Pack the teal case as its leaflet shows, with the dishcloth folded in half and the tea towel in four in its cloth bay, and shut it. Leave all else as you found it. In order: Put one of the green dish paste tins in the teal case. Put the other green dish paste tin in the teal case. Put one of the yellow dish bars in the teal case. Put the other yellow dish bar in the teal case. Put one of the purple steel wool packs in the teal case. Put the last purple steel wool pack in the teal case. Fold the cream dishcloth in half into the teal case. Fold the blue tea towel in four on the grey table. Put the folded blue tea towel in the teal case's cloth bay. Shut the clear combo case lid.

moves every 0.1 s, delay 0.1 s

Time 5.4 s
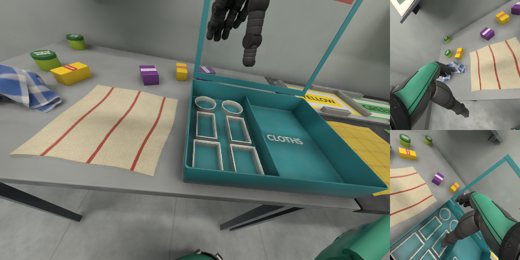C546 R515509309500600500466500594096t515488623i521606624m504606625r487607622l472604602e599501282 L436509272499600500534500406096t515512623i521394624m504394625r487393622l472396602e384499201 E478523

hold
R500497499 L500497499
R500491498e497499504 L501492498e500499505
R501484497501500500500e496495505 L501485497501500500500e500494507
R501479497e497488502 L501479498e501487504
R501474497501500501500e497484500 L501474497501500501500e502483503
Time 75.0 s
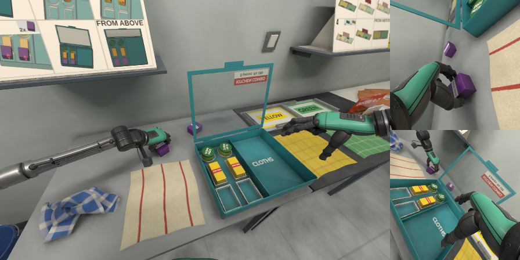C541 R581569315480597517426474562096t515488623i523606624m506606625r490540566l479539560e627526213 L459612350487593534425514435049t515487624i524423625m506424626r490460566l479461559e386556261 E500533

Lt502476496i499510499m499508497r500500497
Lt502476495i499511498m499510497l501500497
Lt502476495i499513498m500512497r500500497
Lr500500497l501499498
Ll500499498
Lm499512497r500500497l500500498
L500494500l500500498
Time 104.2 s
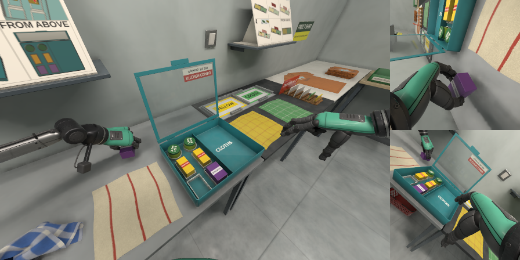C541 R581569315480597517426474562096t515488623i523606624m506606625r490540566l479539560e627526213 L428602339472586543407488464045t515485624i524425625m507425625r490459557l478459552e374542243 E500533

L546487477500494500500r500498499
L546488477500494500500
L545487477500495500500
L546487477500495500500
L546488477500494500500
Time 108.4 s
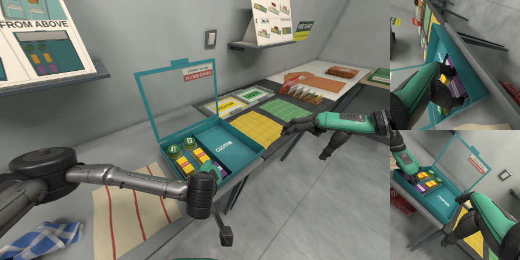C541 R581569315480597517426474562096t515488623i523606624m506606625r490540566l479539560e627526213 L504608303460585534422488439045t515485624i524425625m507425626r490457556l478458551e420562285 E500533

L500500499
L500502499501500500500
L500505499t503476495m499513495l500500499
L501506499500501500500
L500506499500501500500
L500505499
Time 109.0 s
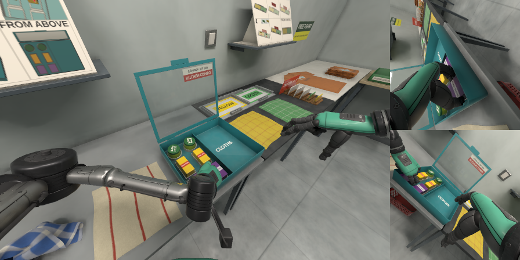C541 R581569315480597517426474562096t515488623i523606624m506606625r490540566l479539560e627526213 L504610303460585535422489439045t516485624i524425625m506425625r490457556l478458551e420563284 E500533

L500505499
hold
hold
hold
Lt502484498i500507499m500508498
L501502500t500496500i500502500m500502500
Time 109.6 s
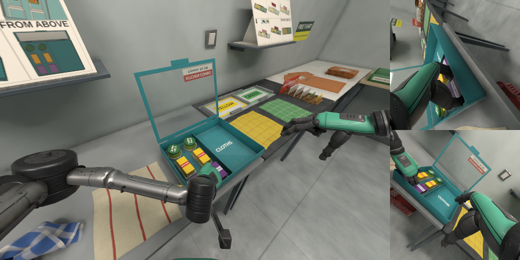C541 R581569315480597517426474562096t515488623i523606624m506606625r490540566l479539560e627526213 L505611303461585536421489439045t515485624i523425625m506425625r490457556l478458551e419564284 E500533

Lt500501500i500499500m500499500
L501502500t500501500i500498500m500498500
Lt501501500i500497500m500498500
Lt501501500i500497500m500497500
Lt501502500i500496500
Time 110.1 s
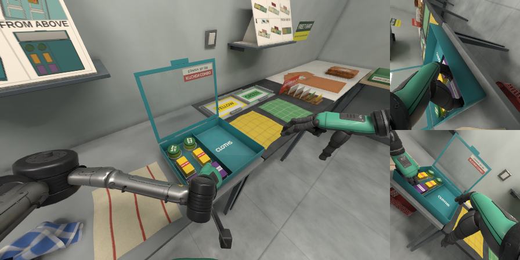C541 R581569315480597517426474562096t515488623i523606624m506606625r490540566l479539560e627526213 L505611303461585535421489439051t515489625i523423625m506423625r490457556l478458551e420564284 E500533

hold
Lt500501500
L500500500t500499500
Lt500499500m500499500
L499500500i500501500
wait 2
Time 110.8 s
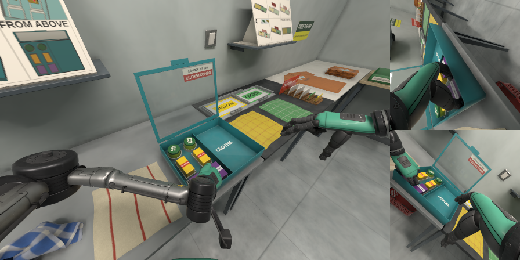C541 R581569315480597517426474562096t515488623i523606624m506606625r490540566l479539560e627526213 L505612304461585535421489439054t516489625i523420625m506421625r490457556l478458551e420564284 E500533

hold
L500490500
L500479500
L501472500
L501471500t500499500i501499500m500499500r500500503l500501501
L500470500r500502506l501502505e503487506
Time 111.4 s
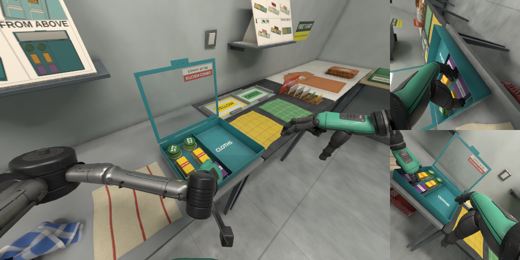C541 R581569315480597517426474562096t515488623i523606624m506606625r490540566l479539560e627526213 L505605304461585536421489439053t516489625i523421625m506420625r490457556l478458551e420562285 E500533

L500469500t499499500r500504505l501501504e503486507
L500473500m501499500r500502505l501501506e504488506
L500479500r500499503
L500488500t500499500r500499503l500501504
Lr500500502l500500502
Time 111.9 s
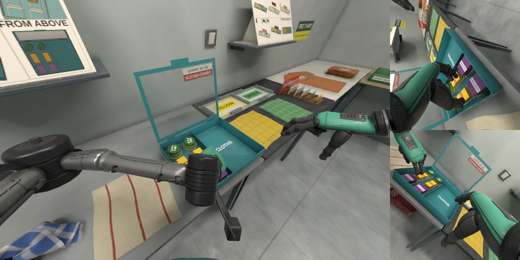C541 R581569315480597517426474562096t515488623i523606624m506606625r490540566l479539560e627526213 L505591303461585536421489439054t515488625i524420625m506419625r490459563l479461557e421556288 E500533

hold
Lr500501501
B501499501
B506492509
B515481521
B524471532
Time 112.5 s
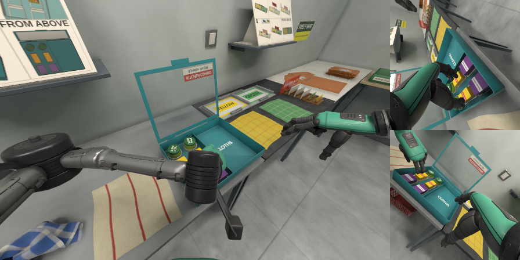C541 R581569315481597517426474562096t515488623i523606624m506606625r490540566l479539560e628526214 L505589304461585536421489439053t515487625i524420625m507419625r490460566l478461559e422555289 E500533

B526469535
B522474529
B512485516
L495497496501500499500
hold
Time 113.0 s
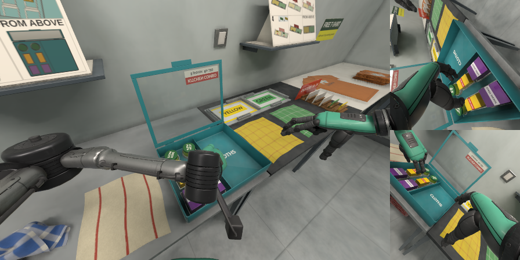C541 R581570315480597516426474562096t515488623i523606624m506606625r490540566l479539560e625526211 L504590303460585535421488439053t515487625i524420625m507419625r490460566l478461559e420555286 E500533

hold
hold
hold
hold
hold
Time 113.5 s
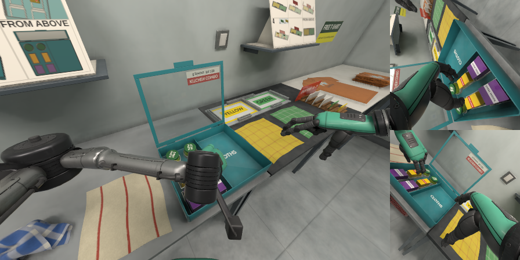C541 R581569315480597516426474562096t515488623i523606624m506606625r490540566l479539560e626526213 L505590303461585536421489439053t515487625i524420625m507419625r490460566l478461559e421555288 E500533

hold
hold
hold
R489503496500497499500t500504501i500493501m500496500 L487500501498501498500t500505500i500495500m500496500
R475505490500494499500m500495500 L471499501496502496500t500508500i500491500m500492500
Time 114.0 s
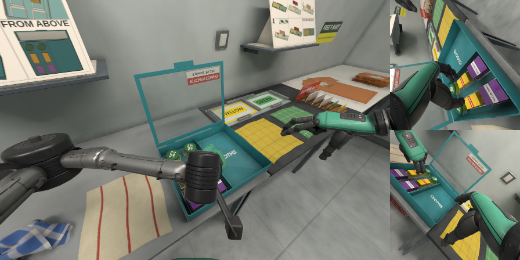C541 R581569315480597517426474562096t515488623i523606624m506606625r490540566l479539560e627526213 L505590304461585536421489439053t515487625i524420625m507419625r490460566l478461559e421555288 E500533

R461507485500490498500m500495500 L455499501494502494500
R453509483500488497500t500504501m501500500 L447500501492503492500
R450511481500487497500t500508502i500497501m500498501r500500499l500500499 L444502502491503492500t500502500
R450511481499487498500t500503500i501500500m500498500r500501500 L444504502491503492500
R450511481499487498500t500504501i500498500m500497500 L444507502491503492500
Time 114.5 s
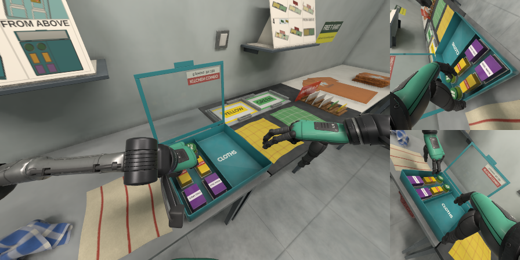C541 R562574308482597513415478549090t515495625i523598626m507602626r490540566l479539560e627527217 L484590304472592527418492444069t515495625i524411625m507411625r490460566l478461559e393553271 E500533

R450511481500487497500t500510502i500495501m500495500r500501498l501501498 L443509502491503492500
R450510480500487497500t500498500i500501500m500499500r500499500l501500500 L443511503491503492500
R450510480500487498500t500496499r500499501l500500501 L443511503491503492500
R450511481500487498500r500500501 L443511503491502492500
R450511481500487498500 L444511503491502492500
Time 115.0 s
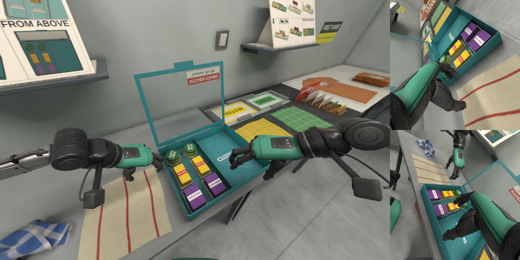C541 R536580298485598508405483528085t515498626i524597626m506598626r490540566l479539559e627535232 L455595304487598513413495450070t515496625i524411625m507411625r490460566l478461559e372540237 E500533

R450511481500487498500t500499499e483526548 L448511503492503492500
R450511481500487497500e478525550 L454511502493503492500
R450510481500487497500e472524551 L470513501495502495500
R450510481500488498500e466524549 L487515500
R450511481500488498500e461522548 L498511499
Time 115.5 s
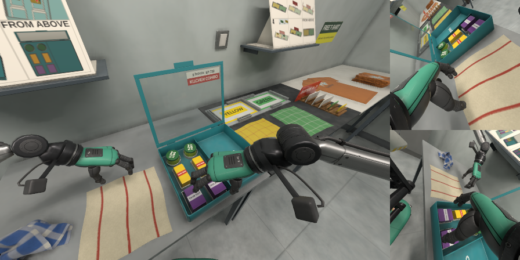C541 R510586288488599504401488505088t515496624i524598626m506598626r490540566l478539560e617549257 L431602305501600501411501454070t515496625i524411625m507411625r490460566l478461559e371533224 E500533

R450511481500487498500 L500504500
R450511480500487497500
R450511480500487497500
R450511480500487498500
R450510480500487498500
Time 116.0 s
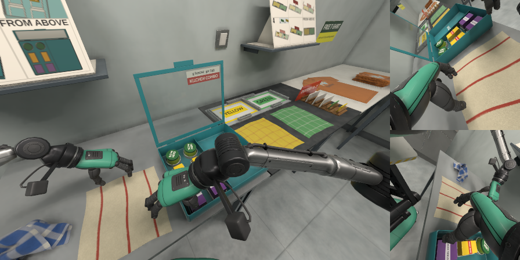C541 R484592278494600501402494482088t515495624i524598626m506598626r490540566l478539560e593558280 L430604305500600501411501454070t515496625i524411625m507411625r490460566l478461559e371533224 E500533

R450510481500487498500
R450511481500488498500
R454511482500488498500e445502510
R459511484500490499500e452500505
R474513490500493500500
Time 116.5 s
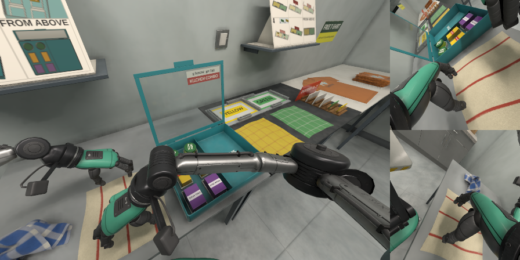C541 R458598267499600500408499460088t515495624i524598626m506598626r490540566l478539560e562562289 L431604305500600501411501454070t515496625i524411625m507411625r490460566l478461559e371533225 E500533

R489514496
R498510500
hold
hold
hold
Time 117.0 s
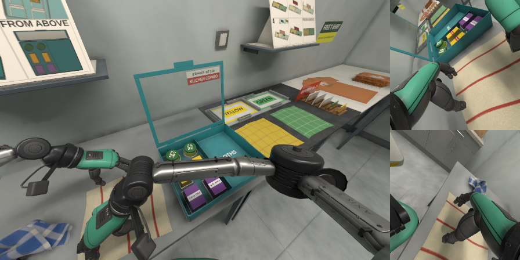C541 R451604265499600500411499454088t515495624i524598626m506598626r490540566l478539560e554564289 L431604305500600501411501454070t515496625i524411625m507411625r490460566l478461559e370533225 E500533

R501509500t500504500i500498500m500498500 L500509499
R501518500t500506500i500496500m500496500 L500519499
R501520500i500496500m500495500 L501521500
R501517500t500505500i500496500m500495500 L500517501
R500514500i500496500m500495500 L500514500
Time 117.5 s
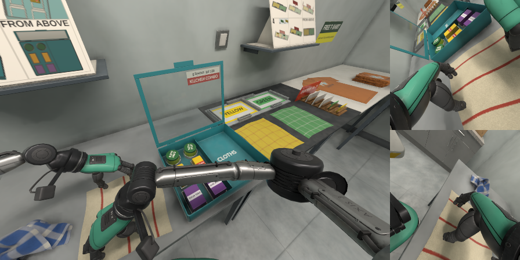C541 R451609265499600500411499454079t515501624i524594626m506595626r490540566l478539560e555566288 L431610305501600500411501454070t515496625i524411625m507411625r490460566l478461559e371535226 E500533

R500512499i500496500 L500512499
R500507499t500504500i500499500m500499500 L500508499
Rt500510500i500497500m500496499r500500498l501500498
Rt499500500i500499500m500499500r500499500l501500500
R501500500t500497500r500500501
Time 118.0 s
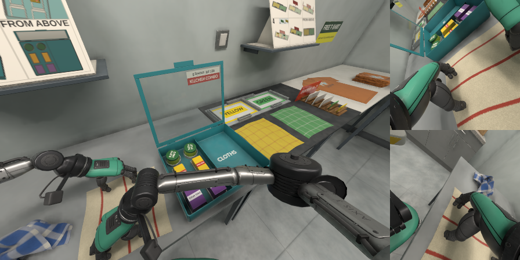C541 R451614265499600500411499454067t515507624i524590626m506589625r490540566l479539559e555569287 L431615305501600500411501454070t515496625i524411625m507411625r490460566l478461559e371536228 E500533

Rr500500501l500500501
R500500500
Rt500499500
L500499500
hold
L501499500
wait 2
L500500500
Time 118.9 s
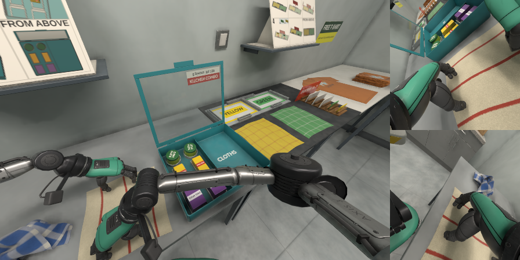C541 R452615265499600500411499454070t515504624i524589626m506589625r490540566l479539560e555569287 L431615305500600501411501454070t515496625i524411625m507411625r490460566l478461559e371536228 E500533

R500501500 L500501500
R500503500 L500503500
R500504500 L500503500
R500503499 L500503500
R500503499 L500503500
hold
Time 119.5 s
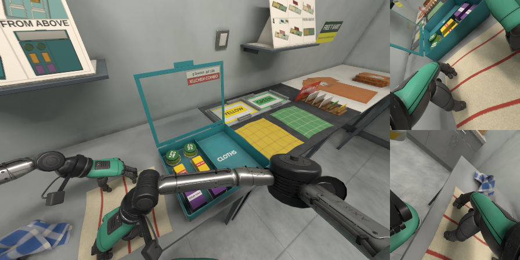C541 R451616265499600500411499454070t515504624i524589626m506589625r490540566l479539560e555569287 L431616305501600501411501454070t515496625i524411625m507411625r490460566l478461559e371537228 E500533

L500501499
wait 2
R500501500 Lm500499501
R500502500 L500502500
R500503500
R501504500 L500503500499500500500
hold
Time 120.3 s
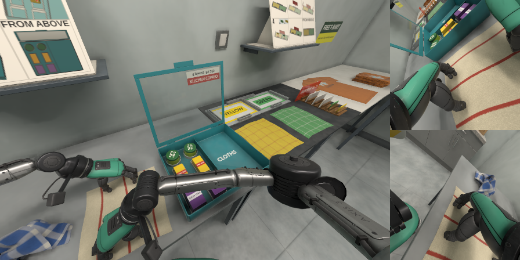C541 R451617265499600500411499454070t515504624i524589626m506589625r490540566l479539560e555570287 L431617305501600501411501454070t515496625i524411625m506411625r490460566l478461559e371537228 E500533

Lm499499501
hold
R500503501499500500500t501501500 Lm499498501
Lt501499500
Rm500501500
R501503501t501506501i500496500m500495500 Lt501496499i500506500m500505500
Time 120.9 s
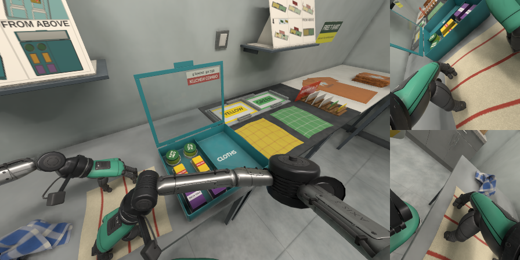C541 R451617265500600500411499454070t515504624i524589626m506589625r490540566l479539560e554569287 L431617305501600501411501454070t515496625i524411625m506411625r490460566l478461559e371537228 E500533

Lt500495500
Rt500506500i500496500m500495500 Lt500495500i500506500
Rt500504500i500496500m500495500 L499502499t500494500i500506500m500505500
Rt500504500i500496500m500495500 Li500506500m500505500
Rt500505500i500496500m500495500 Lt500495500i500505500m500505500
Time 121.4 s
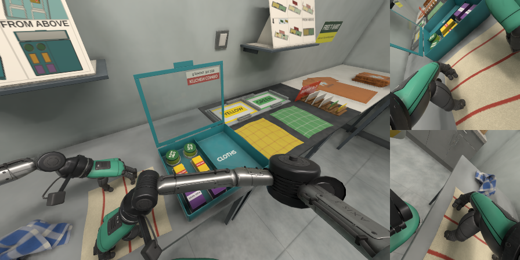C541 R451617265500600500411500454062t515506624i524583626m506582625r490540566l479539560e555569287 L431617305501600501411501454058t515491624i524419625m506416625r490460566l478461559e371537228 E500533

Ri500495500m500495500 L499503500t500495500i500505500m500505500
Ri500495500m500495500 Lt500495500i500505500m500504500
Rt501506500i500495500m500495500 Li500505500m500504500
Ri500495500m500495500 Lt500495500i500504500m500504500
Rt501506500i500494500m500495500 Li500505500m500504500
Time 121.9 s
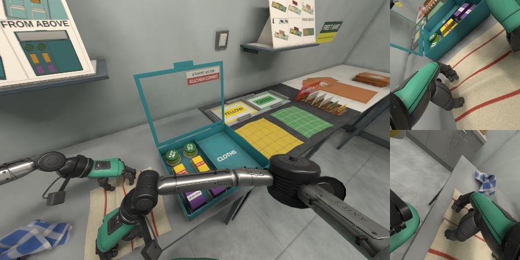C541 R451617265499600500411499454053t514508624i524577626m506575625r490540566l479539560e555569287 L431617305501600500411501454047t515486624i524425625m506423625r490460566l478461559e371537228 E500533

R500503500t501506500i500494500m500495500 Lt500495500m500504500
Rt500506500i500494500m500495500 L500502500t500495500i500504500m500504500
Rt500506501i500494500m500495500 Li500504500m500504500
Rt500506501i500494500m500494500 Lt500496500i500504500m500504500
Rt501506500i500494500m500494500 L499503499t500496500i500504500m500504500
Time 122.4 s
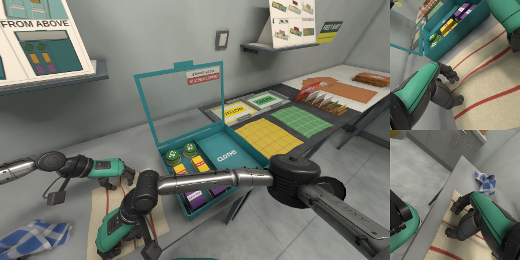C541 R451617265499600500411499454041t514512625i524568626m506567626r490540566l479539560e555569287 L431617305501600500411501454037t515481624i524430625m506429625r490460566l478461559e371537229 E500533

R500503501t501507500i500493500m500494500 Lt500496500i500504500m500504500
Rt501508500i500493500m500494500 Lt500495500i499504500m500504500
Rt500507500i500493500m500494500 Li499504500m500504500
R500503500t500508499i500493499m500494499 Lt501495500i500504500m500504500
Rt500509499i500492499m500494499 Lt501495500i500504500m500504500
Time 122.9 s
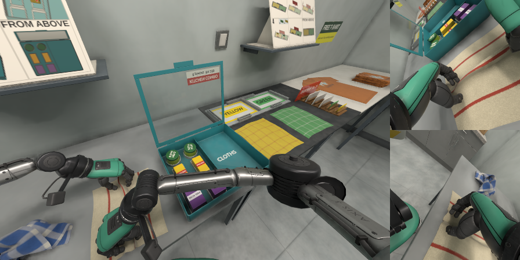C541 R451616265499600500411499454026t515518625i524559626m506558626r490540566l479539560e555569287 L431617305501600500411501454027t514477624i524435625m506435625r490460566l478461559e371537228 E500533

Rt500508500i500493500m500495500 Lt501495500i500504500m500504500
Rt501504500i499498499m500496500 L500502500t500495500i500505500m500504500
Rt502502500m500495500 Lt500494500i500505500m500504500
Rm500495500 Lt500494500i500505500m500504500
Rt502506499i500498499m500499499 Lt500494500i500505500m500504500
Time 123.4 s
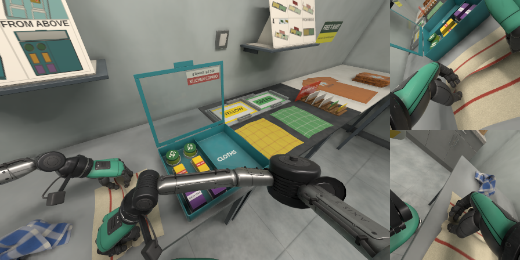C541 R451617265499600500411499454014t514523624i523554625m506550625r490540566l479539560e555570286 L431617305501600500411501454015t515471625i524441625m506441625r490460566l478461559e371537228 E500533

Rt502514497i499493498m500498497r500500498l500500498 L499503500t500494500i500505500m500504500
Rt503522495i498490497m499495496r500500497l501500497 Lt500494500i500505500m500504500
Rt502521494i498490497m499493496r500500497 Lt500493500i500506500m500504501
Rr500500497l501501497 L500503501t500492499i500506499m500504500
R500503501t502517494i498492497m499491496r500500497 L500502501t500491499i499506499m500505500
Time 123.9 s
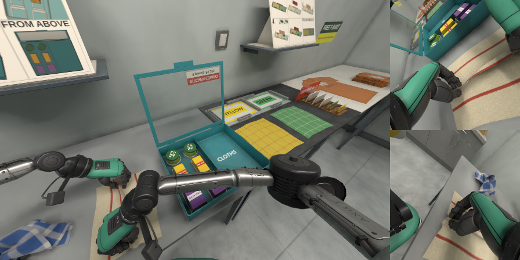C541 R451617265499600500411499454001t515533623i523548624m506548624r490540563l479539557e555570287 L431617305500600500411500454003t515466626i524448626m506447626r490460566l478461559e371537228 E500533

Rt502518494i498492497r500500497l500500498 Lt500494499m500506500
Rm500491496r500500497l500500498 Lt501487496i498506498m500505497
Rt502519494i498491497l500500498 L500503500t502478493i497509497m499509495r500500497l501500497
Rm502492496r500501497l500501498 Lt503471489i496512495m499511493
Rt502520493i498491496m502491496l500501498 Lr500500497
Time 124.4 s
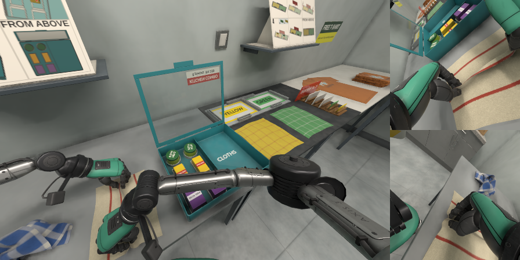C541 R451617265499600499411499454000t515532624i522547625m503546624r490540559l479540553e555570286 L431616305501600500411501454000t515464626i524450626m507449626r490460564l479461558e371537228 E500533

Rt502521493i498491496 Lr500500497l501500498
Rr500501499l500501499 Lt503472489l501500498
Rt502522493i497491496 Lr500500497l500500498
R501504500r499501499 Lr500500497l500500498
Rr499501499 Ll500500498
